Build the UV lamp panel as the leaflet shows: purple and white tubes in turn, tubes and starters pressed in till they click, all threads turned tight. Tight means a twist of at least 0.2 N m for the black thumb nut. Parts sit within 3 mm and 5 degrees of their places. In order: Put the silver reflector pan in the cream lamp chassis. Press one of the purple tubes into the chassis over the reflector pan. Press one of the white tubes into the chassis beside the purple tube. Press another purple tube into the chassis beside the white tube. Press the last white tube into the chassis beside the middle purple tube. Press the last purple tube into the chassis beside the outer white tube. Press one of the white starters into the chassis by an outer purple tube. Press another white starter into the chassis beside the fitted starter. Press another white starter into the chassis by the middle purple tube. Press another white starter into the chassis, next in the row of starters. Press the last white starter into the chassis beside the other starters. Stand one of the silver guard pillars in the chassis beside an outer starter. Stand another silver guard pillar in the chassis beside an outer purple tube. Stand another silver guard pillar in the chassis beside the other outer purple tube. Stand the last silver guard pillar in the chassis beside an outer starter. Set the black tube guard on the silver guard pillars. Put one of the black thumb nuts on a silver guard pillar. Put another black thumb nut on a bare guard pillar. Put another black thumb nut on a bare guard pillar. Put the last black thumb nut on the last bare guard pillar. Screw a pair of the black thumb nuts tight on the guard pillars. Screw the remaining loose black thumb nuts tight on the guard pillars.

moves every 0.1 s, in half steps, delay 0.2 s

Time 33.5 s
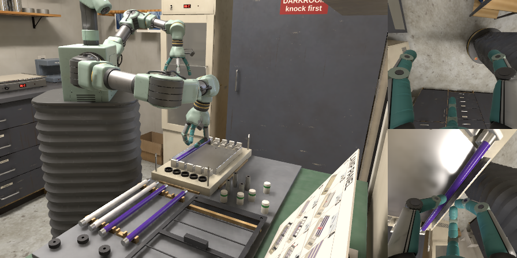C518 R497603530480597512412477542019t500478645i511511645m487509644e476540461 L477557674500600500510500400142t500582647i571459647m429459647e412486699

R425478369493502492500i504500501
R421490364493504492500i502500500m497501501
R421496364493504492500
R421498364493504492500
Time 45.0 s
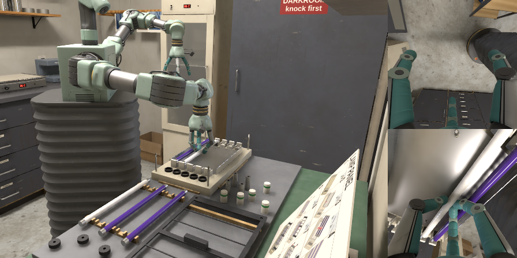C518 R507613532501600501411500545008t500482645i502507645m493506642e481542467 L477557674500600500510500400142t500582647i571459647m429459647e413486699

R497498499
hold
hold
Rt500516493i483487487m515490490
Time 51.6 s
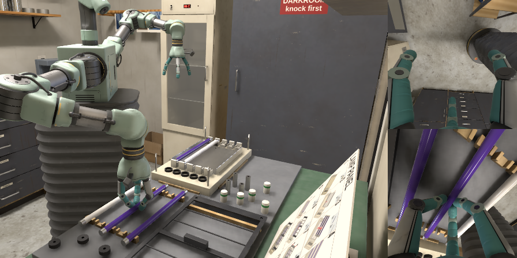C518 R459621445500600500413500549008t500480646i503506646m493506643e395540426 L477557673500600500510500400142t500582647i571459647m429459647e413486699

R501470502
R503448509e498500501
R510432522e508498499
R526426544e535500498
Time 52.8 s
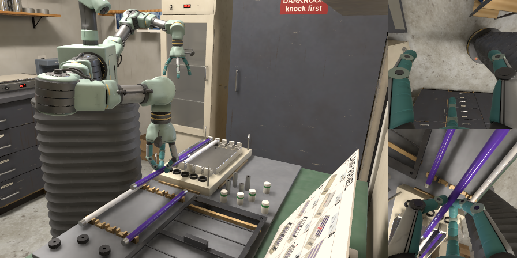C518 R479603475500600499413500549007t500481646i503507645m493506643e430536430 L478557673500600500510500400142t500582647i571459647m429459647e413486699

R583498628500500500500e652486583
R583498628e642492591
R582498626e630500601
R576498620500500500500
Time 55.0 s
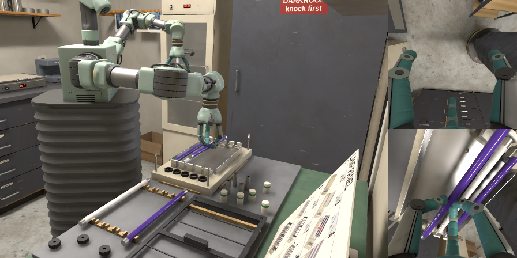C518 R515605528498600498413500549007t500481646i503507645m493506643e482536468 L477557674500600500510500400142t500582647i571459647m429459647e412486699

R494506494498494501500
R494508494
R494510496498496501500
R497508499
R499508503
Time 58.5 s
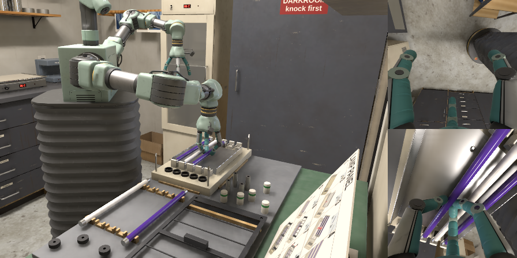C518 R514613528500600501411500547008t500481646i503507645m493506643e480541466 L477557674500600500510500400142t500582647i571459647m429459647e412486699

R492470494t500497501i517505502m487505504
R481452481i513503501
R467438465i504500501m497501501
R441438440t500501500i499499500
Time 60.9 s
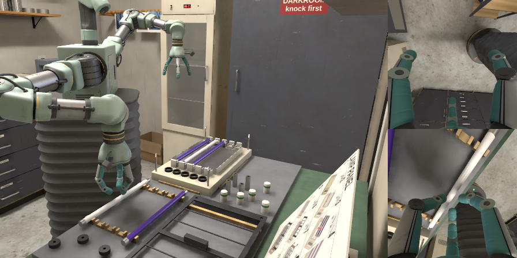C518 R444614454500600500413500549028t500478647i519511646m481511647e379542429 L478557673500600500510500400142t500582647i571459647m429459647e413486699

hold
hold
hold
R499498503
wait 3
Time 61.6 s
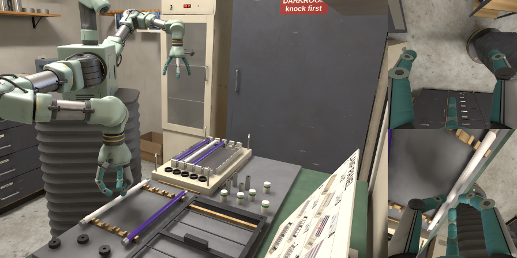C518 R444615454500600500413500549028t500478647i519511646m481511647e379542429 L477557673500600500510500400142t500582647i571459647m429459647e413486699

R496512501
R496524501
R496532501
R497526503
R497516503
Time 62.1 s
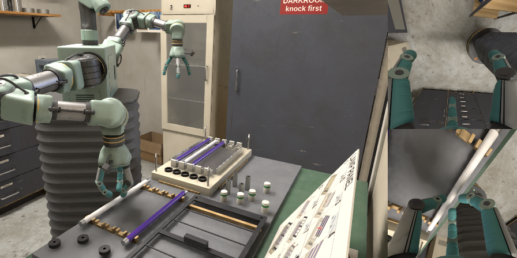C518 R443617454500600500413500549028t500478647i519511646m481511647e380542429 L477557673500600500510500400142t500582647i571459647m429459647e413486699

hold
hold
R498498501
hold
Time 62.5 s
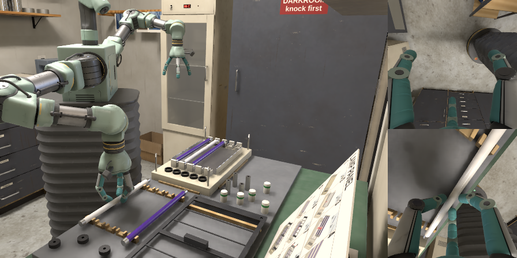C518 R443620455500600500413500549028t500478647i519511646m481511647e380542429 L477557673500600500510500400142t500582647i571459647m429459647e413486699

Rt500505500i497498500m504498500
Rt500506500i496498500m505497500
Rt500506500i496498500
Rt500500499i496497500m500500499
Ri495497500
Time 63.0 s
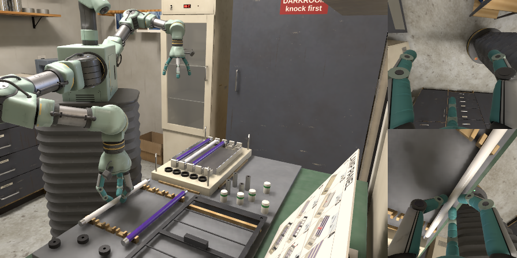C518 R443620454500600500413500549023t500481648i517511647m483510648e380542429 L477557673500600500510500400142t500582647i571459647m429459647e413486699

Ri495496500
Ri494496499
Ri494496499
Ri493495499
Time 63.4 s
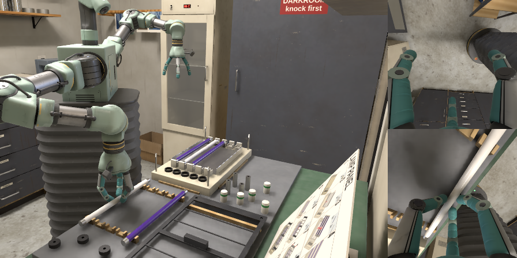C518 R443621455500600500413500549022t500479647i513509648m483510646e380542429 L477557673500600500510500400142t500582647i571459647m429459647e413486699

hold
Ri493494498
Ri492494498
R500498500t500512494i483488488m513492493
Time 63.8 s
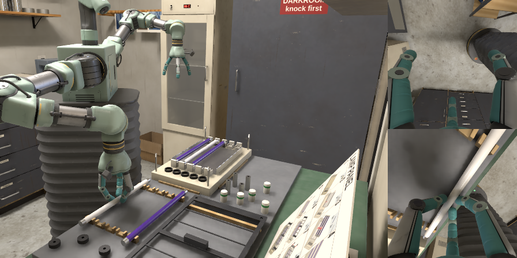C518 R443621455500600500413500549020t500479647i511508649m483510646e380542429 L477557673500600500510500400142t500582647i571459647m429459647e413486699

Rt500524487i471481475m526484482
R500496500t500532480i465476462m534480472
R500486500t500530481i470477467m527483477
R500470500
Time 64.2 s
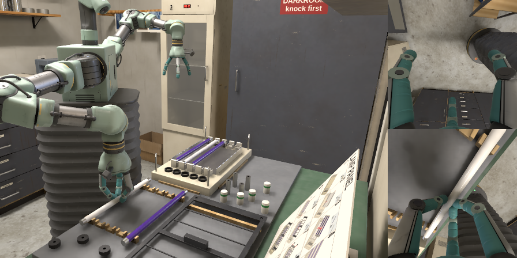C518 R443621455500600500413500549008t500482646i502507645m492507642e380542429 L477557673500600500510500400142t500582647i571459647m429459647e413486699

R498444501t500529482m525483478e491496503
R498420501i471477468
R505400507
R514392516
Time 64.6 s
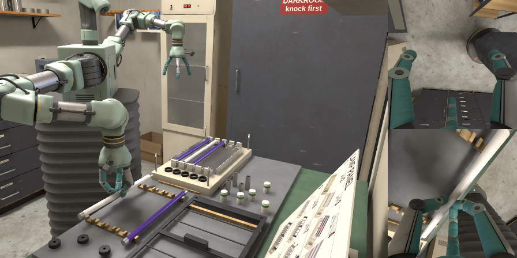C518 R444613454500600500413500549008t500482645i502507645m492507642e379541429 L477557673500600500510500400142t500582647i571459647m429459647e413486699

R533406533
R551428550
R575458569
R593478584499500503500
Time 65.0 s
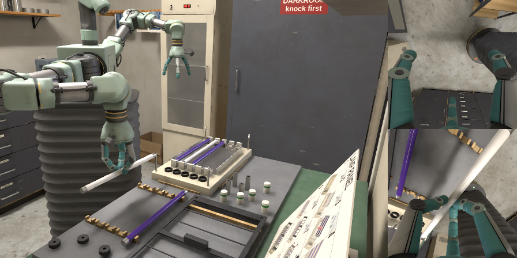C518 R448596459501600500413500549008t500482645i502507645m492507642e385538428 L477557674500600500510500400142t500582647i571459647m429459647e413486699

R606492597
R611496601
R612498603
R612496603e678486548 Le502500499
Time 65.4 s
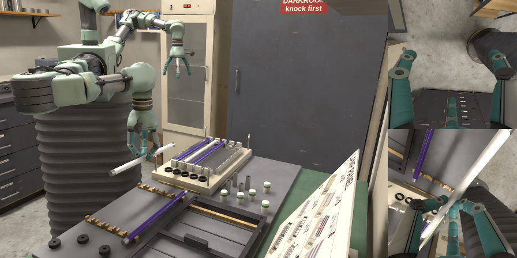C518 R466594475499600499413499549008t500482645i502507645m492507642e416536426 L478557673500600500510500400142t500582647i571459647m429459647e413486699

R610496604500500500500
R610496604
R610498604
R612498603499500498500
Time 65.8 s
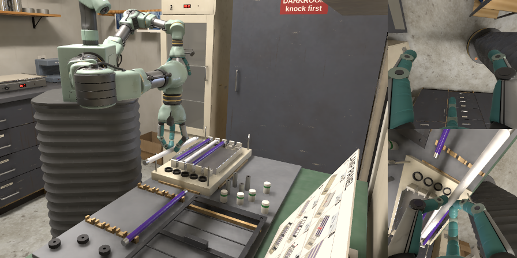C518 R487593493498600499413499549008t500482645i502507645m492507642e447534436 L477557673500600500510500400142t500582647i571459647m429459647e413486699

R611498601
R609498600
R600508592500500500500
R588520582
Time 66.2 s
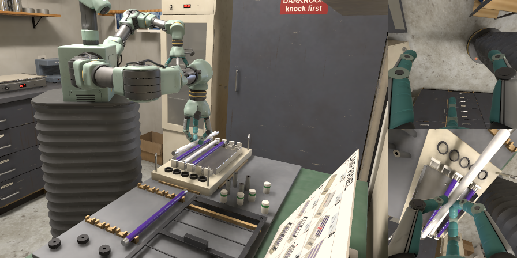C518 R507594511498600498413499549008t500482645i502507645m492507642e470534453 L478557674500600500510500400142t500582647i571459647m429459647e412486699

R565540560
R543552538
R520550516
R506540506
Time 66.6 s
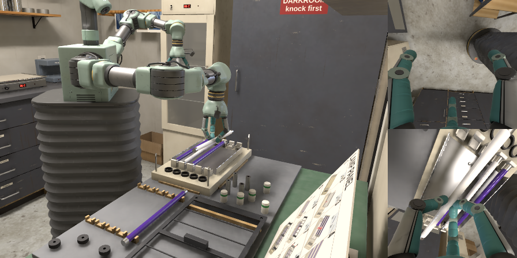C518 R521600524497600498413499549008t500482645i502507645m492507642e481537467 L478557674500600500510500400142t500582647i571459647m429459647e412486699

R500522500
R497508499499500498500
hold
hold
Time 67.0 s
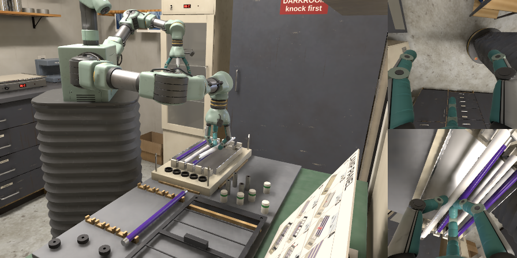C518 R522605525498600498413499549008t500482645i502507645m492507642e482540469 L477557674500600500510500400142t500582647i571459647m429459647e412486699

hold
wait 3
R497498497
hold
hold
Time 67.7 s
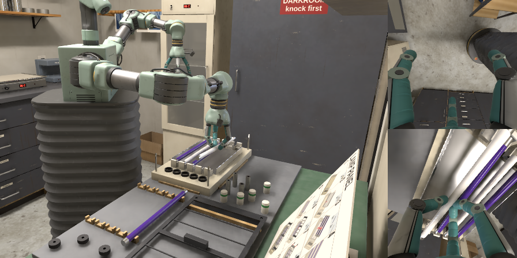C518 R522605525498600498413500549008t500482645i502507645m492507642e482540469 L477557674500600500510500400142t500582647i571459647m429459647e412486699

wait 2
R499500496500496500500
R497504492498492501500
R496506489496490501500
R495508491496490501500
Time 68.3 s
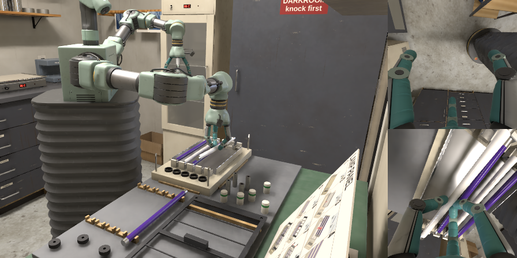C518 R522606524498600498412500547008t500482645i502507645m492507642e481540468 L477557674500600500510500400142t500582647i571459647m429459647e412486699

R496508495
R498510501
R499508504
R499506504
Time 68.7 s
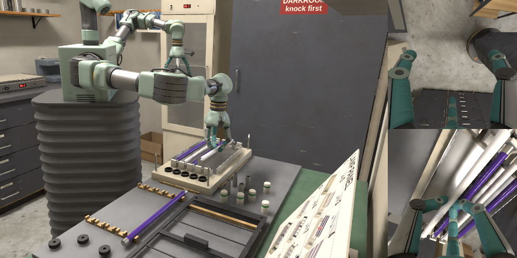C518 R521607523498600496410500544008t500482645i502507645m492507642e482540469 L477557674500600500510500400142t500582647i571459647m429459647e412486699

R499506503502500499500
R500508500504500499500
R497510499506500498500
R497512499505500496500
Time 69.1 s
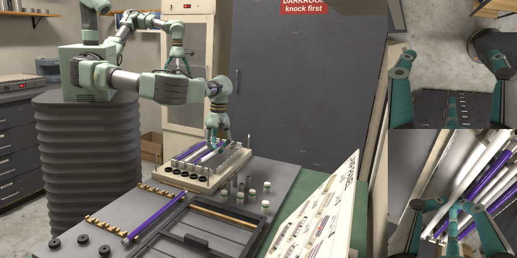C518 R522609524498600496410500544008t500482645i502507645m492507642e482542469 L477557674500600500510500400142t500582647i571459647m429459647e412486699

R497512497505500496500
R497510497
R497508497
R497506499502500499500
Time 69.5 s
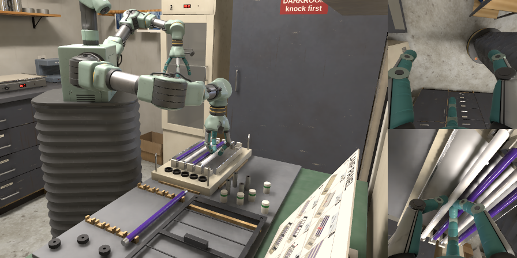C518 R522612524500600499410500544008t500482645i502507645m492507642e480544467 L477557674500600500510500400142t500582647i571459647m429459647e412486699

R497508499
R497512499
R497516499
R497520499i472476469
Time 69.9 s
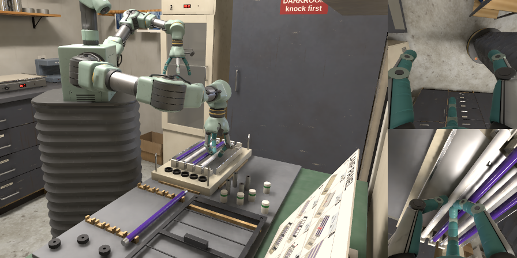C518 R522613524500600500410500543008t500482645i502508645m492507642e480545467 L477557674500600500510500400142t500582647i571459647m429459647e412486699

R497524499
R497526497
R497526497
R497524497
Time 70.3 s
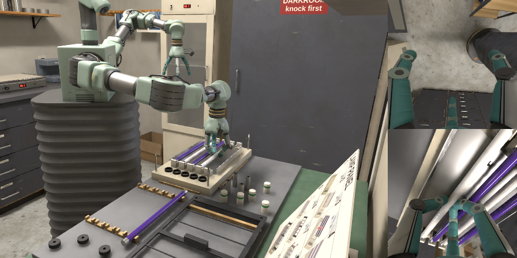C518 R522613524501600501410501544008t500482645i502508644m492507642e480545467 L477557674500600500510500400142t500582647i571459647m429459647e413486699

R497518497
R497514497
R497510497
R497504497
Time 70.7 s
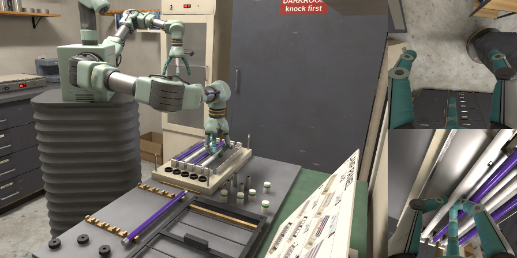C518 R522613524501600501410500544008t500482645i502508644m492507642e480545467 L477557674500600500510500400142t500582647i571459647m429459647e413486699

R497500497
R497498499
hold
R497500499
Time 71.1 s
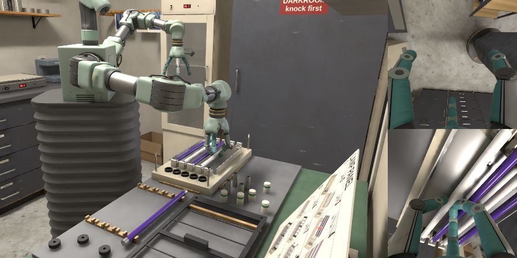C518 R522613524500600500410500544008t500482645i502508644m492507642e480545467 L477557674500600500510500400142t500582647i571459647m429459647e413486699

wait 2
Rt500520490i479484482m518488487
R497498499t500505498i495496497m505497498
Rt500499500i501500500m499500500
R497496499t500498500i502501500m498501500
R496488495t500497499i502501499m497501500
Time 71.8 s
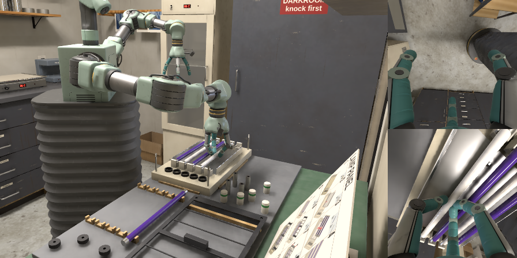C518 R522612524500600500410500543011t500481646i503509646m492507643e480544467 L477557674500600500510500400142t500582647i571459647m429459647e412486699

R494476489m499500500
R483466470
R472460448t500500501i509502501m497501502
R455464420500502500500t500501501i512502501m494502502
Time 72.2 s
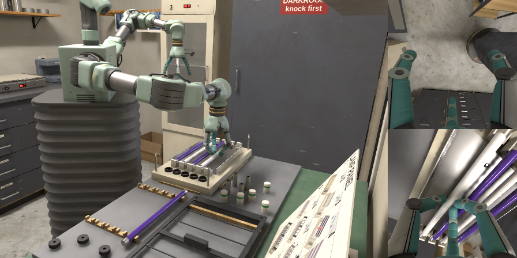C518 R521609522500600500410500544015t500478645i505510645m489508643e479543465 L478557674500600500510500400142t500582647i571459647m429459647e412486699

R443470397t500501501i512502501m493502503
R435482381500504500500t500500501i508501501
R433490373m496501502
R432494371m498501501
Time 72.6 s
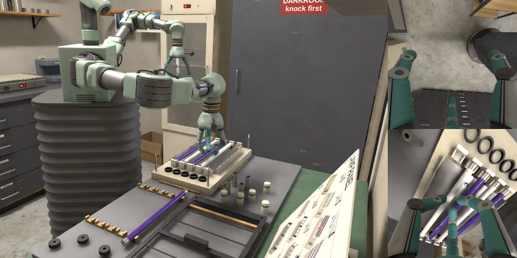C518 R512604506500600500411500545025t500479646i517511646m483510645e467539451 L477557674500600500510500400142t500582647i571459647m429459647e412486699

R429496370501502502500
R430498372
R430498372498504501500
R430498372
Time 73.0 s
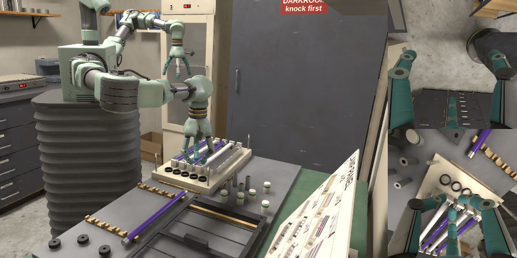C518 R500604482500600501411500546027t500478647i518512646m482511646e447538436 L477557673500600500510500400142t500582647i571459647m429459647e412486699

R430498372498504501500
R430502372
R431506376500504500500
R437514384
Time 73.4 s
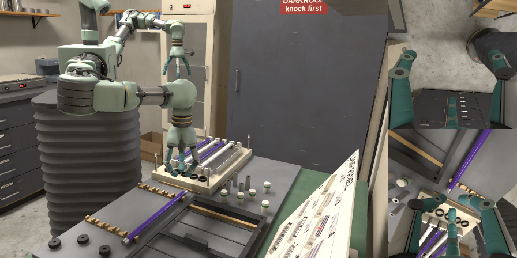C518 R486604457500600500412500548027t500478647i518512646m482511646e425537428 L477557673500600500510500400142t500582647i571459647m429459647e413486699

R443522397
R455532420e450504496
R467540442e470506498 Le504504499
R480538467e490506501
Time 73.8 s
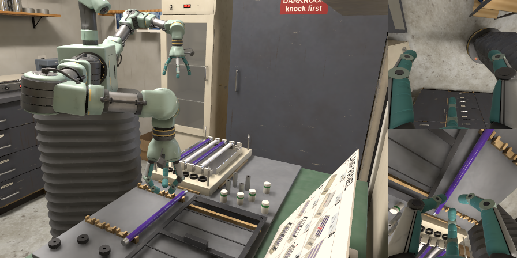C518 R478608440500600501413500549027t500478647i518512646m482511646e410536426 L477557673500600500510500400142t500582647i571459647m429459647e413486699

R490530484e501502502
R494516496e505500502
Re503504503
R498498501
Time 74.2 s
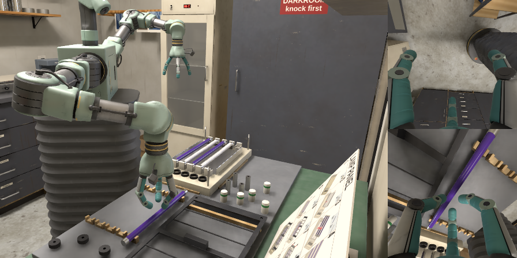C518 R475614436500600500413500549027t500478647i518512646m482511646e408537426 L478557673500600500510500400142t500582647i571459647m429459647e413486699

hold
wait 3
R499498503
R499496504
hold
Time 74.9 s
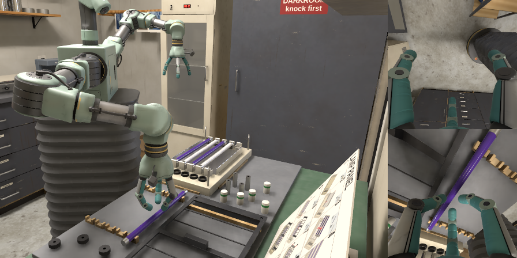C518 R475615436500600500413500549027t500478647i518512646m482511646e408538426 L477557673500600500510500400142t500582647i571459647m429459647e413486699

hold
hold
R497512503
R497526503
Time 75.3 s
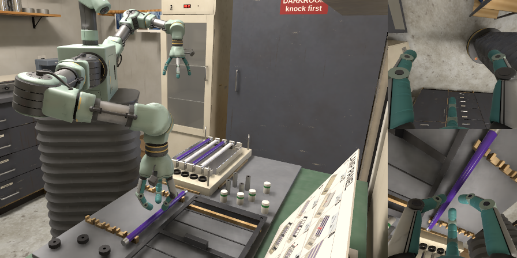C518 R476614436500600500413500549027t500478647i518512646m482511646e408538426 L477557673500600500510500400142t500582647i571459647m429459647e413486699

R497534503
R498528501
R498516501
hold
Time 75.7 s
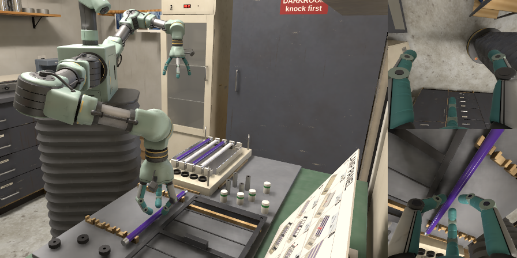C518 R476620436500600500413500549027t500478647i518512646m482511646e409538426 L477557673500600500510500400142t500582647i571459647m429459647e413486699

hold
hold
Rt500505500i497497500m504498500
hold
Rt500505500
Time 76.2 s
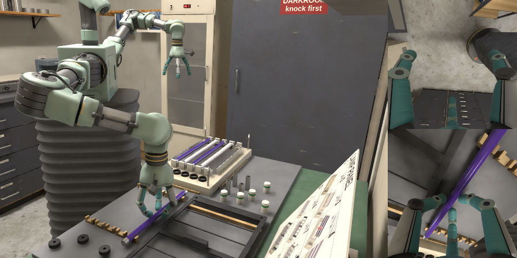C518 R475621436500600500413500549026t500479647i518511646m482511646e410538426 L477557673500600500510500400142t500582647i571459647m429459647e413486699

Rt500500499i496497500m499500500
Rt500499499i496497500
Ri495497500
Ri495496500
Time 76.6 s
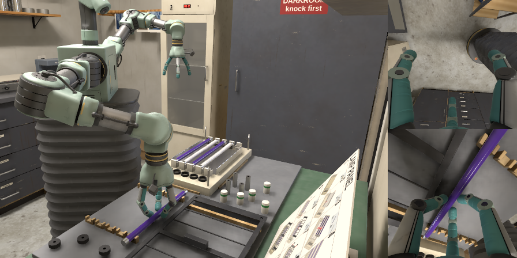C518 R475621436500600500413500549023t500480647i515510647m483510647e410538426 L477557673500600500510500400142t500582647i571459647m429459647e413486699

Ri494496499
Ri494495499
Ri493495499
Ri493495499
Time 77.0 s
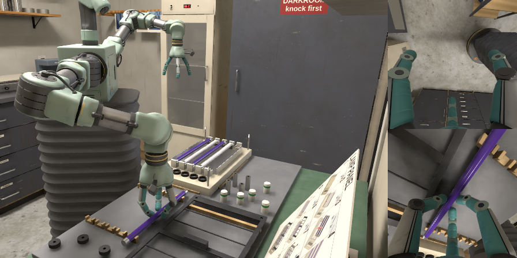C518 R475621436500600500413500549021t500479647i512508648m483510647e410538426 L477557673500600500510500400142t500582647i571459647m429459647e413486699

Ri493494498
Rt500506497i490492493m508496496
Rt500518491i476484481m522487487
Rt500528484i466478467m532481475
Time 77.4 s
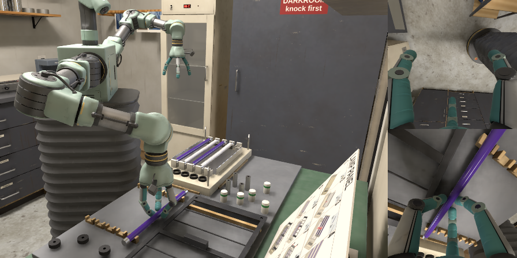C518 R475621436500600500413500549018t500479646i508508649m484510646e410538426 L477557673500600500510500400142t500582647i571459647m429459647e413486699

Rt500530482i468477466m529482475
R498490501m526483477
R498478501
R500456506
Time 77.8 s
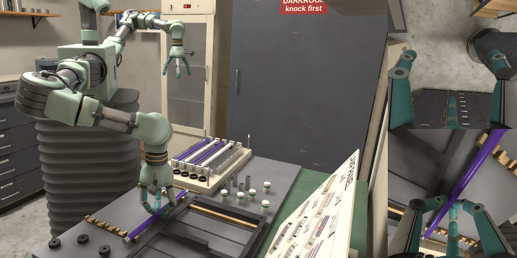C518 R475621436500600500413500549008t500482645i502507645m492507642e410538426 L477557673500600500510500400142t500582647i571459647m429459647e413486699

R505432513
R517416530
R530414549
R545426575
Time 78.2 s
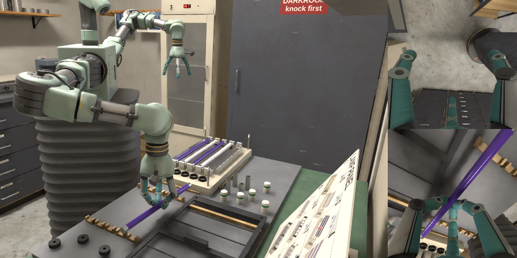C518 R477611438500600500413500549008t500482645i502507645m492506642e408537426 L477557673500600500510500400142t500582647i571459647m429459647e413486699

R559442598498500501500
R572460617
R581476629
R582488632e638496539
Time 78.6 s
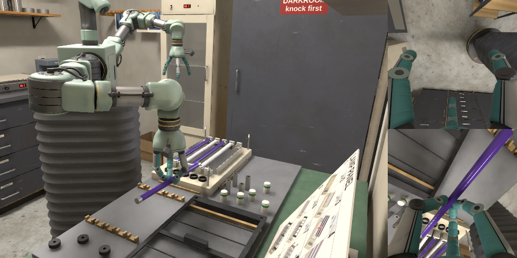C518 R487600453500600499413500549008t500482645i502507645m492506642e421537427 L477557673500600500510500400142t500582647i571459647m429459647e413486699

R583496634497500499500e640498551
R583496634e640496561
R583498634e636500575
R583496634499500498500
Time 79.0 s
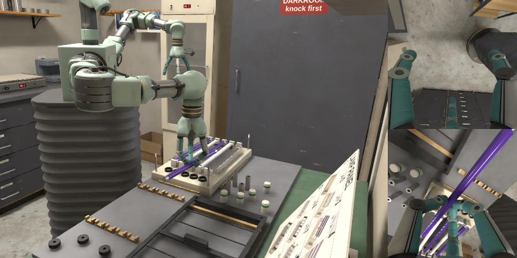C518 R502599477500600498413501549008t500482645i502507645m492506642e446536436 L478557673500600500510500400142t500582647i571459647m429459647e413486699

R583498634
R580502631499500498500
R575506624
R565512609499500498500
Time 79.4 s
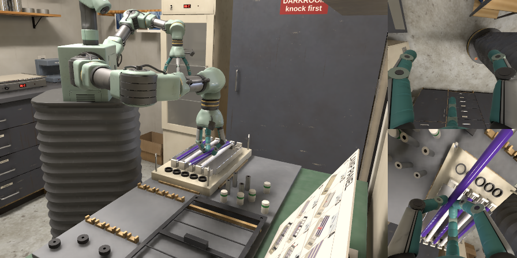C518 R517599501500600497413502549008t500482645i502507645m492506642e468537451 L477557674500600500510500400142t500582647i571459647m429459647e413486699

R554518587
R539524563499500498500
R524526538
R510522518
